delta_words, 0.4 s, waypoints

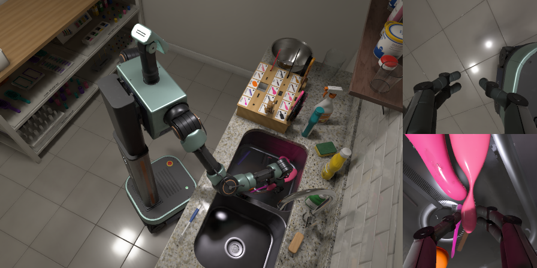R 449 1459 619, 2 100 -1, 59 -2 -81, 25, tips 0 -23 146, 12 19 147, -12 19 147. L -313 1807 1183, -1 99 15, 55 14 -83, 32, tips 0 25 145, 12 -24 147, -12 -23 146. Base. Camera 2193, 3 84 55, 100 -4 0

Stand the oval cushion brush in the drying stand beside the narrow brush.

R right 0 close 18t500515495i500490496m500487495 L right 0 tipaway 0 open 1t500500500i500501500m500499500 B500500500
